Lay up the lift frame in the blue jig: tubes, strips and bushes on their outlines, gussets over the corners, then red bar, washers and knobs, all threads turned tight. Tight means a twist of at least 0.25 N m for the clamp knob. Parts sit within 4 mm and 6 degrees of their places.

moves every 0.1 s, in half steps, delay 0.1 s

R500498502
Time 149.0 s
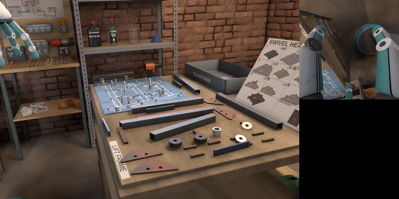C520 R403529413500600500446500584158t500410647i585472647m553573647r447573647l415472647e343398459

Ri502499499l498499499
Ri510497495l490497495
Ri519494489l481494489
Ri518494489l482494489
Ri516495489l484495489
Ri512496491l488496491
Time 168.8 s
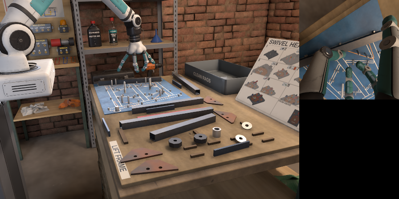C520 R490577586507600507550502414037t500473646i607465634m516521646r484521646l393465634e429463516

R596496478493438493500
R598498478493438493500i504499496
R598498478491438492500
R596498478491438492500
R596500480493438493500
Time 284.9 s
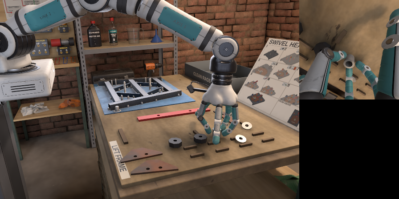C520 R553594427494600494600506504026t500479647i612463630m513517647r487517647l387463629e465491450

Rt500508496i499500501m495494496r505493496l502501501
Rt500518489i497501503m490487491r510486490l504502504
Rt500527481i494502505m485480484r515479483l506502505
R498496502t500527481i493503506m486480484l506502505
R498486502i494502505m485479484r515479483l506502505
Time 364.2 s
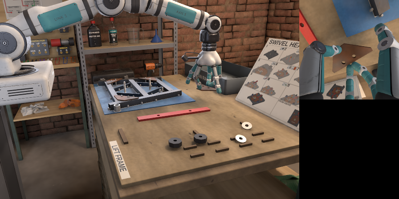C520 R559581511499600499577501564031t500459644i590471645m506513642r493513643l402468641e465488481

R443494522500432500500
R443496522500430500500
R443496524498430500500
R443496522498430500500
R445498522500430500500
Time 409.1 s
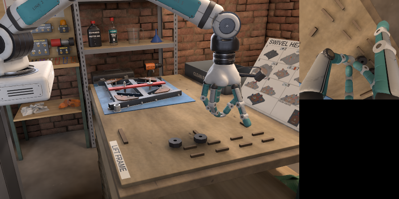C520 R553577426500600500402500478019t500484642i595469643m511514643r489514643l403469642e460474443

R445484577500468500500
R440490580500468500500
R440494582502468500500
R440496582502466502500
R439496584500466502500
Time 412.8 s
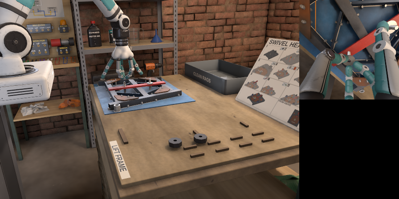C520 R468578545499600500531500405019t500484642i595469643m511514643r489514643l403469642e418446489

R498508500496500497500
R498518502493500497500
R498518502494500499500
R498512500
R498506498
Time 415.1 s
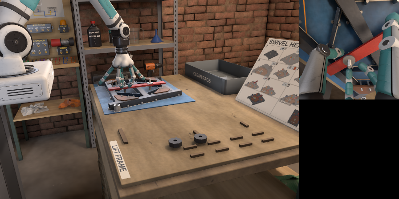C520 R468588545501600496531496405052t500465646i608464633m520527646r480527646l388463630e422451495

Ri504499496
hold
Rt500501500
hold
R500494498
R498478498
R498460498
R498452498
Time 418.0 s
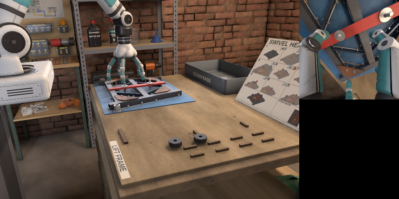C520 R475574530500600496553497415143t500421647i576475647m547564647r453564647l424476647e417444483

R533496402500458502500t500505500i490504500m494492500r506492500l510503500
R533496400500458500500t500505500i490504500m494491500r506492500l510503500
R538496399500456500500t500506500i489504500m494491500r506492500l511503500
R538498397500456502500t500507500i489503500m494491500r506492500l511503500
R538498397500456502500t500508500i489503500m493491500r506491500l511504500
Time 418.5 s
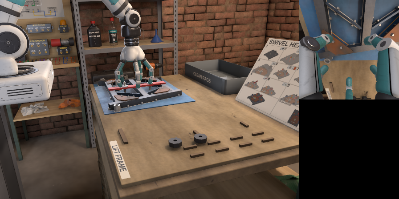C520 R485574503500600497582498443116t500431647i560481647m538552647r462552647l439480647e418441472

R536498397500456500500t500508500i489503500m493491500r506491500l511504500
R536498397500456500500t500508500i489504500m493491500r506491500l511504500
R536498397500456500500t500508500i489504500m493491500r507491500l511504500
R536498397500454500500t500509500i489504500m493490500r507491500l512504500
R538498397498454500500t500510500i488504500m493490500r507490500l512504500
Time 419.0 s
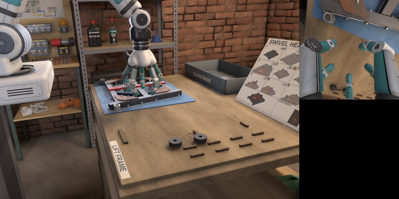C520 R497574472500600499599500486083t500445647i543486647m527537647r472538647l457486647e423442461

R538498397498456500500t500510500i490503500m493491500r507490500l510503500
R538498397500456500500t500511500i495502500m497495500r504495500l505501500
R536500399500456502500t500511500i496501500m497496500r504495500l504501500
R536500399498456500500t500511500
R535504403498456500500t500507498i489504496m493490496r508489496l511504496
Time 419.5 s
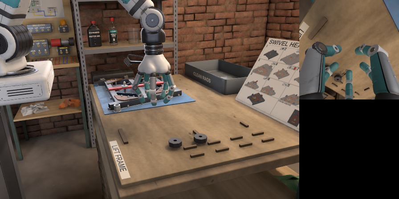C520 R506574446499600499597501524059t500460647i534489647m521529647r479529647l466489647e429444454

R532506404500458500500t500501500i499500500m500499500r501499500l501500500
R534512409500460500500t500502500m501501500r499501500
R533518413500462500500i505498502
R527530422500466500500
R523540433498470500500
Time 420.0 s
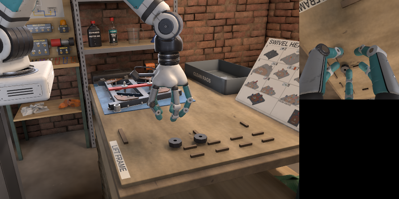C520 R516578421499600500581501559052t500465646i532489647m520527646r480527647l468490647e438451443

R515544456498480498500l499500500
R506540479498490498500
R500524492
hold
R498498502500500500500
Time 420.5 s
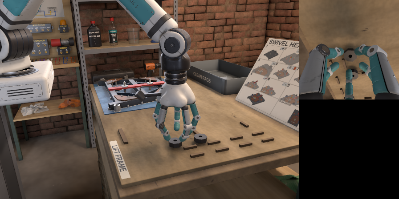C520 R519587412500600499572501569052t500466646i533489647m520527646r480528647l467489647e445459437

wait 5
R498498502
hold
R498498502
hold
hold
R498516502
R495534503
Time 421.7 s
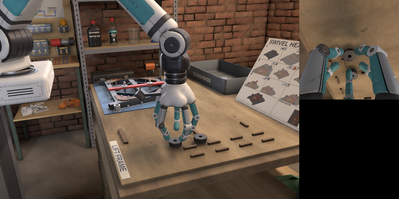C520 R519588412500600500572501569052t500466646i533489647m520527646r480528647l467489647e446459437

R495536503
R498528502
R498514500500500498500
hold
hold
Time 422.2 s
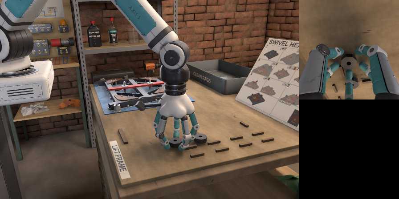C520 R519595413500600500572500569052t500466646i533489647m520527646r480528647l467489647e449462436

hold
Rt500501500i498501500m499499500r501498500l502501500
Rt500505500i494502500m497496500r503496500l505502500
Rt500508500i491503500m495493500r505493500l509503500
Rt500510500i489503500m493491500r507491500l511503500
Rt500505500i494502500m497496500r504496500l506502500
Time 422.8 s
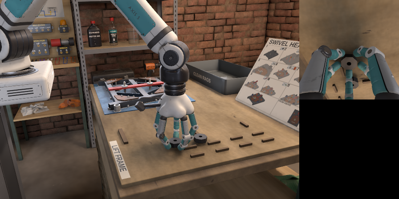C520 R519595413500600500572500569041t500472646i527491647m517523647r483523647l473491647e449462436

Rt500505500i499501500m497496500r502498500l501500500
Rt500506497i489504495m494492496r506492495l510503495
Rt500517491i475508485m485480486r515479485l525508485
R498498500t500525484i464512474m478470475r522469474l536512474
R498486500m479471475
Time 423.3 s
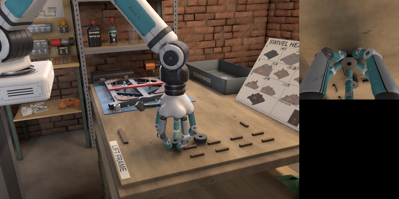C520 R519595413500600500572500569033t500476646i523492647m515520647r486520646l476492646e449462436

R498470502t500526483i463513471m478469472r522468472l537513472
R497450506500498500500t500526483i462513471m477468471r523467471l537513471
R493434513500494500500m477467471l538513471
R486430530500482500500r523467470
R480436551500470500500l538514471
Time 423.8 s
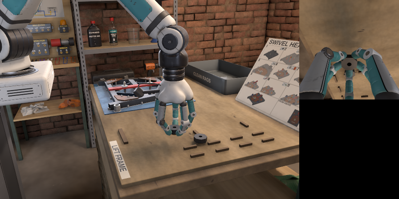C520 R518584415500600500569500572032t500477645i522492646m514520646r486520646l477492646e444457438

R472452570500460500500
R468466581500452500500
R464478591500446502500
R461488596502444502500
R461494598502442500500
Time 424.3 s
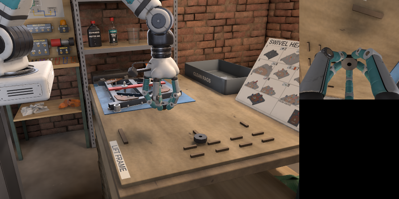C520 R510574437500600499532501595032t500477645i522492646m514520646r486520646l477492646e433447448

R461498600500442500500m478467470r523466470l537514471
R461500600500442500500
R461498600502440500500
R461498600502440500500
R461498600502442502500
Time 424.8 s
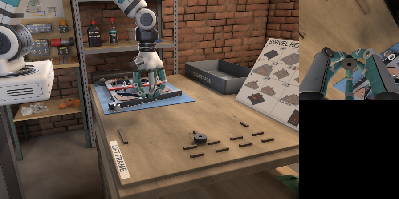C520 R498573468500600499470501595032t500477645i522492646m514520646r486520646l477493646e423442460

R461498600502442502500
R459500598502440500500
R461498598502440500500
R461498598502442500500i463514471m478466470r522466470l537515471
R461498600502442500500
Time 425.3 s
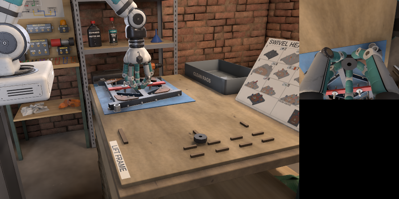C520 R487574496500600499423500564032t500477645i522492646m514520646r486520646l477493646e419441469

R459498600502440500500
R461498598502440500500
R461500596502442500500
R461500596502444500500
R464500595502444502500
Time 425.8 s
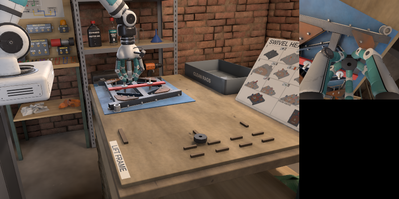C520 R477574521500600499402500517032t500477645i522492646m514520646r486520646l477493646e417442476

R467502589502446502500
R466508581502450500500
R474512564502462500500
R482514543502474500500
R490510520502486500500
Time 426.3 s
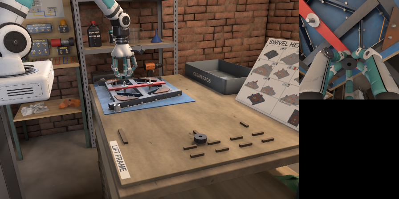C520 R469576544500600499404499473032t500477645i522492646m514520646r486520646l477493646e417445487

hold
hold
Ri463515471m478466469r522465470
hold
hold
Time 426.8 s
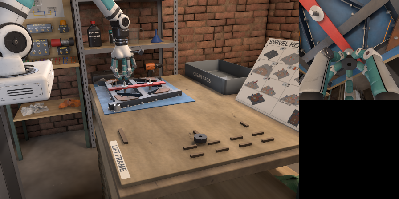C520 R468577545500600500405499469032t500477645i523493646m514520646r486520646l477493646e417446489

R501498496
R501498494
hold
Rl536516471
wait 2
R498508500
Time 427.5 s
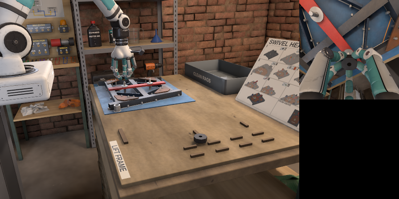C520 R468577545499600500405499469032t500477645i523493646m514520646r486520646l477493646e418446489

R500516502
R500518500
R498514498
R498514498
R498516498
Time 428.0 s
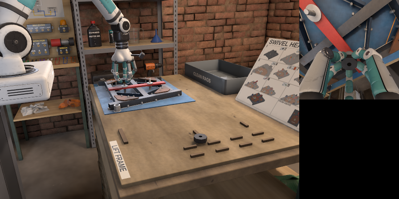C520 R468582545499600500405499469032t500477645i523493646m514520646r486520646l477493646e420448491

R498512498
R498502498i464516472l536516472
hold
hold
R498498498500544500500
R498498498500590500500
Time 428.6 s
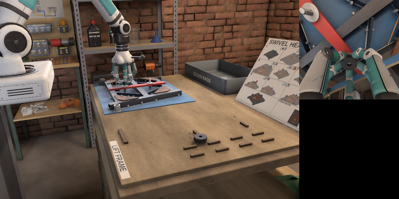C520 R469584545499600500404499474032t500477645i523493646m514520646r486520646l477493646e420449492

R497498495500604500500
R497498495500604500500
R496498497500604500500
R496498497500604500500
R496498497500602500500
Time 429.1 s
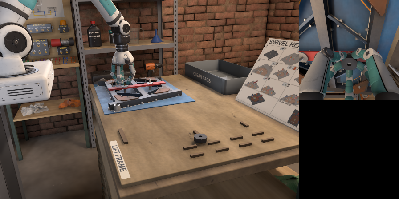C520 R468584545499600500432499573032t500477645i523493646m514520646r486520646l477493646e420449492

R496498497500600500500
R496498497498600500500
R496498497498600500500
R496498497500600500500
R496498497500600500500
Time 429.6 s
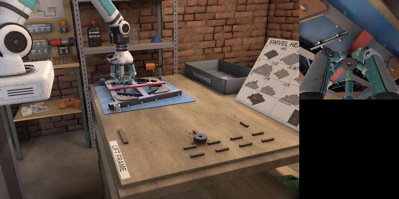C520 R468584545500600500521500598032t500477645i523493646m514520646r486520646l477493646e420448492

R496498497500600500500
R496498499500600500500
R496498499500598500500t500525484m479465469r521465470
R498498500500598500500
R498498500500600500500
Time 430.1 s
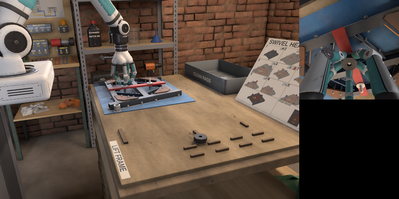C520 R468584545501600500592500540032t500477645i523493646m514520646r486520646l477493646e420448492

R498498500500600500500
R498498500500600500500
R498498500500602500500
R498498498500604500500
R498498498500604500500
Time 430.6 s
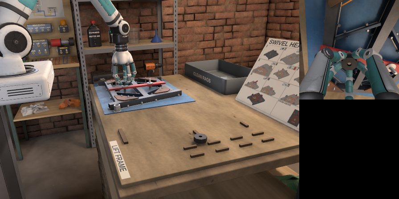C520 R468584545500600499585499447032t500477645i523493646m514520646r486520646l477493646e420449492

R498498498500604500500i464517472m478465468r521464469
R498498498500606500500
R498498498500606500500
R498498498500604500500
R498498498500604500500
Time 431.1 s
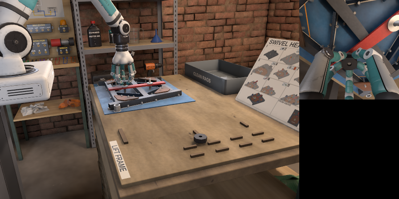C520 R468584546500600499510499401032t500477645i523493646m514520646r486520646l477493646e420449493

R498498498500604500500
R498498498500584500500
R498498498500544500500
hold
hold
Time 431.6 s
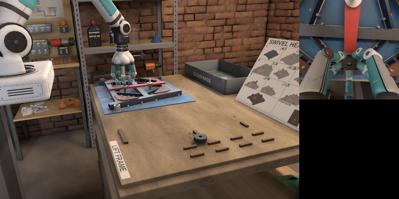C520 R469584545499600499444499417032t500477645i523493646m514520646r486520646l477493646e421449493

Rt500521488i469513479m481470476r518470477l530513479
R498498498500498500500t500508496i487506494m492487493r507487493l513506494
Rt500499500i500500501m500500501r500500501l500500501
Ri501500500m501500500r500501500l499500500
R498500498m500500499
R498502498500492500500t500500499i500500499m500500499r500500499l500501499
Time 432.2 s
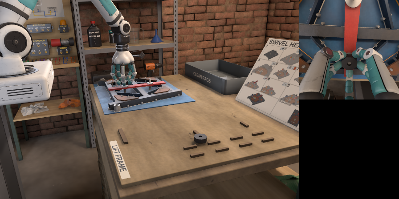C520 R468584545499600499445499416036t500475646i525492647m516522647r485522647l475492647e421449493

R498500498502456500500t500498499i501500499m501501499r499501499l498500499
R498500498502416500500t500495500i505499499m503503499r497504499l495499499
R498498498502400500500t500493501i506498500m504504500r497504500l495498500
R496498497502398500500t500495501i504498500m502503500r498502500
R499496496502398500500t500498501
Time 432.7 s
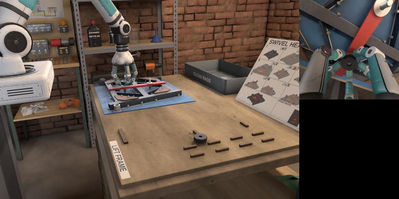C520 R468584546499600499505499400046t500469646i530491646m518525646r482525646l471491646e420449493

R499498496500398500500
R499498496500400500500
R498498498500400500500
R498498498502398500500
R498498498502398500500
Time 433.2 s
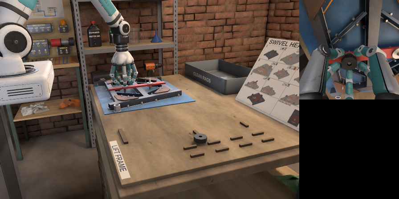C520 R468584545500600499585500447047t500468647i530490646m519526646r482525646l470490646e420449492

R498498498500400500500
R498498498500400500500
R500498498500398500500
R500498498500398500500
R498498498500400502500
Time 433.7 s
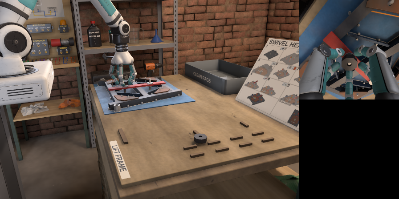C520 R468584545500600500591500541047t500468647i530490646m519526646r482525646l470490646e420449492

R498498498500400502500
R498498498500398500500
R498498498502398500500
R498498498502400500500
R498498498500400500500
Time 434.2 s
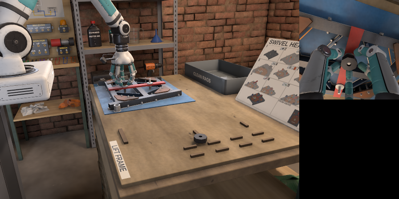C520 R468584545499600500518500598047t500468647i530490646m519526646r482525646l470490646e420449492

R498498498500398500500
R498498498500398500500
R498498498500400500500
R498498498500400500500
R498498498502398500500
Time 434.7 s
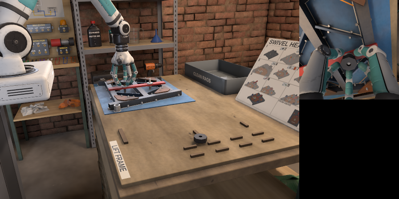C520 R468584545500600499429500571047t500468647i530490646m519526646r482525646l470490646e420449492

R498498498502398500500
R500496498500400500500
R500496498500400500500
R498498498500400500500
R498498498500398500500
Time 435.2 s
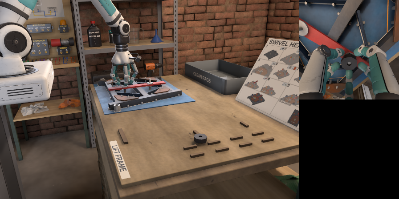C520 R468584545500600499400500491047t500468647i530490646m519526646r482525646l470490646e420449492

R498498498500414500500
R498498498502456500500
R498498498502488500500
hold
hold
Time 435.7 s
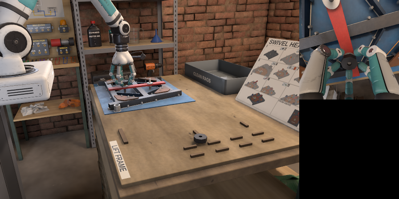C520 R468584545500600500422500437047t500468647i530490646m519526646r482525646l470490646e420449492

R498498498500500500500t500503500i498501500m499498500r501499500l502501500
Rt500506500i495502500m497496500r503496500l505502500
Rt500505500i492503500m495493500r505493500l509503500
R499498496500508500500t500505500i496501500m498497500r502497500l504501500
R499498496500544500500t500501500i495501500m498496500r502496500l505501500
R498498498500582500500t500506498i493503497m496494497r504494497l507502497
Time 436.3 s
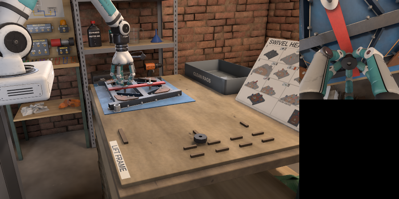C520 R468584545500600500414499449037t500473647i525491647m516521647r485521647l475492647e420449492

R498500498500598500500t500517491i478508487m486481488r514481488l523507487
R498500498500600500500t500527484i466513475m478472476r521471476l536510475
R498498498498602500500t500529481i463514471m476469472r522469472l539511470
R498496498498602500500l538510471
R498496498500600498500i464514472l538509471
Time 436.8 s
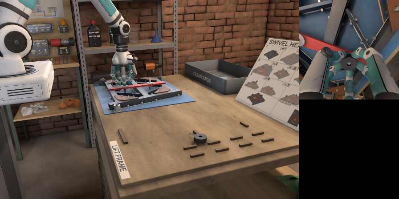C520 R468585545499600499405500532032t500475646i523491646m514520645r487519645l477494646e420449492

R499496496500602498500m478470473r521469473l538508472
R498496498500602500500t500527483
R498496498500600500500
R498496498500602500500
R496496497500602500500
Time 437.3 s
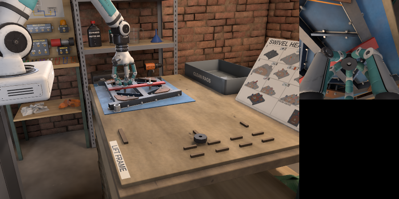C520 R468585545500600500472500596032t500475646i523491646m514520645r487519645l477494646e420449492

R496496497500602500500
R496496497498600500500
R496496497500600500500i465515472l538507471
R496496497500602500500
R496496497500602500500
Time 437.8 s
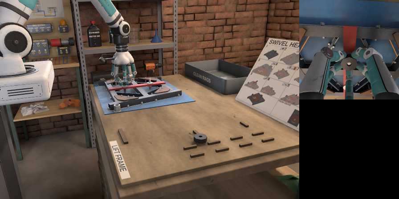C520 R468585545500600500571500570032t500476646i523492645m514520645r486519645l477494646e420449492

R496496497500602500500
R496496497500602500500
R496496497500600500500
R496496497500600500500
R496496497500602500500
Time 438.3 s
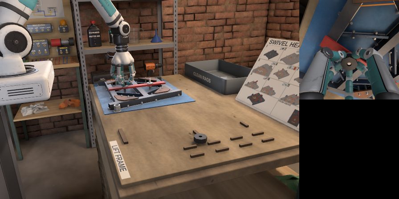C520 R468585545500600499598500482032t500476646i523492645m514520645r486519645l477494646e420449492

R498496498500602500500
R498496498500602500500i465515473l539506472
R498496498500602500500
R498496498500600500500
R498496500500600500500
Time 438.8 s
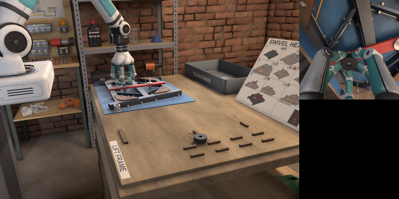C520 R468585545500600499549500413032t500475646i523492646m514520645r486519645l477493646e421449493

R498496500500602500500
R498496498500602498500
R498496498500602498500
R498496498500588500500
R498496498500550500500
